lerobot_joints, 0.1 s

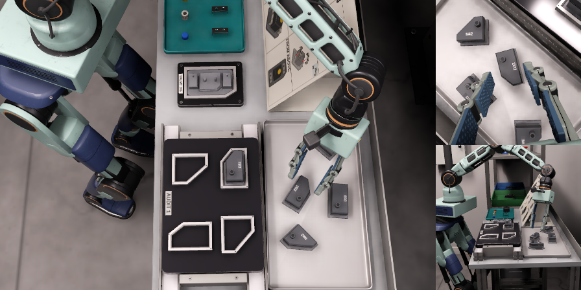R joints -16 53 -29 74 -1 61 100, 612 -115 79, -9 -38 -92, -97 23 0, 50. Torso joints 374. Camera 571 -528 1229, -13 34 -93, 94 35 0
{"j1.pos": -16.0, "j2.pos": 52.5, "j3.pos": -28.8, "j4.pos": 73.9, "j5.pos": -0.5, "j6.pos": 61.4, "j7.pos": 100.0, "grip.pos": 36, "t1.pos": 374.2}

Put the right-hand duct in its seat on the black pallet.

{"j1.pos": -15.9, "j2.pos": 52.8, "j3.pos": -28.8, "j4.pos": 74.2, "j5.pos": -0.4, "j6.pos": 60.8, "j7.pos": 100.0, "grip.pos": 36, "t1.pos": 374.1}
